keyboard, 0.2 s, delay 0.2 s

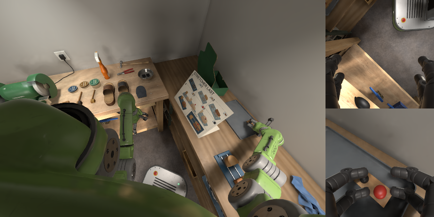R 713 754 369, 41 64 65, 85 0 -53, 33, tips 18 -25 131, 18 24 131, -18 25 131, -18 -24 131. L -161 669 334, 7 100 2, -45 5 -89, 126, tips 18 74 147, 18 -74 147, -18 -74 147, -18 74 147. Base. Camera 1588, 0 83 56, 100 0 0

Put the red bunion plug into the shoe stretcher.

R> x5 thumb 0 4 0 index 0 -3 0 middle 0 -3 0 ring 0 3 0
